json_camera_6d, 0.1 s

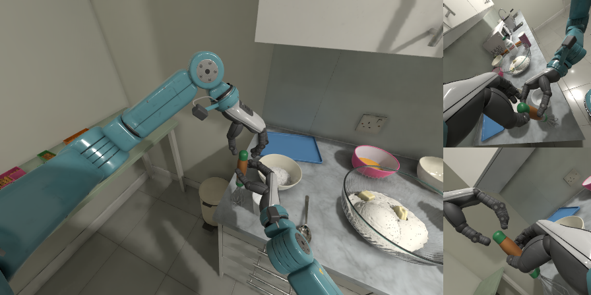R 59 62 501, -75 -42 51, 66 -51 55, 22, tips 17 32 123, 21 70 126, 5 70 126. L 61 10 463, -5 77 63, -100 -6 0, 34, tips 15 -22 124, 21 -71 125, 4 -71 125. Base. Head 12 41. Camera 558, 0 -76 -66
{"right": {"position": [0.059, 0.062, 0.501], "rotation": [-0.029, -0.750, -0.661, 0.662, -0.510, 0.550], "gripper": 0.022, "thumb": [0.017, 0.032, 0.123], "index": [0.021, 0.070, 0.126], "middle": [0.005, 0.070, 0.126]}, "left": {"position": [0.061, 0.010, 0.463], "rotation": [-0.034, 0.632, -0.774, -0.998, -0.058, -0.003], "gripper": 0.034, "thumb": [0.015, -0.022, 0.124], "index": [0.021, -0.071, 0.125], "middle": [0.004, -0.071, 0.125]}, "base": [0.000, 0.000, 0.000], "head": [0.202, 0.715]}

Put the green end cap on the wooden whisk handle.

{"right": {"position": [0.059, 0.063, 0.503], "rotation": [-0.031, -0.752, -0.658, 0.662, -0.509, 0.550], "gripper": 0.008, "thumb": [0.016, 0.058, 0.112], "index": [0.020, 0.053, 0.121], "middle": [0.005, 0.060, 0.123]}, "left": {"position": [0.059, -0.004, 0.457], "rotation": [-0.035, 0.625, -0.780, -0.999, -0.052, 0.002], "gripper": 0.034, "thumb": [0.015, -0.022, 0.124], "index": [0.021, -0.070, 0.125], "middle": [0.004, -0.071, 0.125]}, "base": [0.000, 0.000, 0.000], "head": [0.201, 0.715]}
